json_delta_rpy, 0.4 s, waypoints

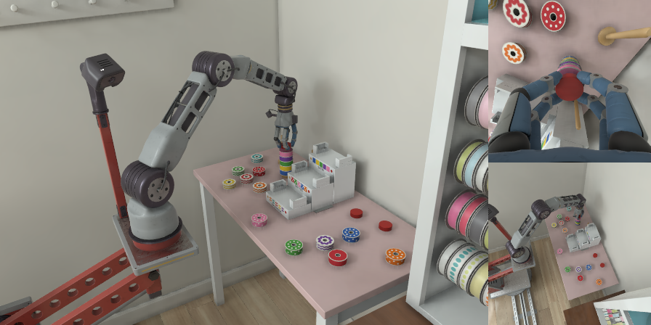R 925 198 149, 0 0 -100, 87 49 0, 21, tips 19 -18 145, 18 19 145, -18 18 145, -18 -18 145. Base. Camera 84 -1174 856, 38 81 -44, 89 -45 -6

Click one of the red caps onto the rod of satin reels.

{"arm": {"position": {"x": 0.3, "y": -0.2, "z": -10.8}, "grip": 0.05, "thumb": {"thumb_x": -1.7, "thumb_y": 24.3, "thumb_z": -12.1}, "index": {"index_x": 4.0, "index_y": -36.0, "index_z": -21.0}, "middle": {"middle_x": 4.0, "middle_y": -35.0, "middle_z": -20.0}, "ring": {"ring_x": 4.0, "ring_y": 36.0, "ring_z": -20.0}}}
